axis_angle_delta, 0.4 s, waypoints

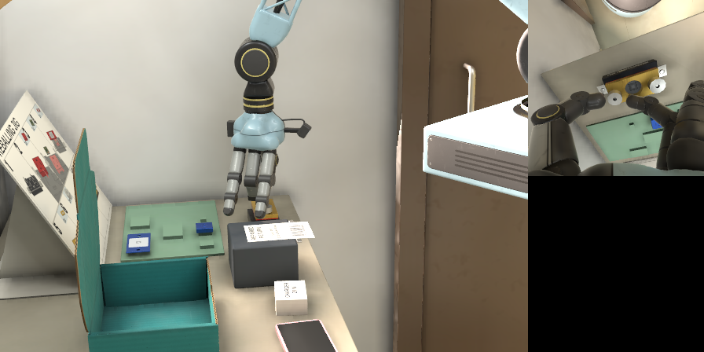R 559 255 53, 0 0 -100, -55 84 0, 32, tips 0 -29 158, 30 121 160, 0 26 160, -30 124 157. Camera -705 1350 642, 72 -62 -31, -66 -75 -3

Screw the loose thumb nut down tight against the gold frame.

position: 0.0 0.0 0.0; rotation: 0.09 0.01 -1.00 0.2; gripper: 2.0; thumb: 0.0 0.3 -0.1; index: 0.0 0.4 -0.4; middle: 0.0 -0.4 0.0; ring: 0.0 0.0 0.0
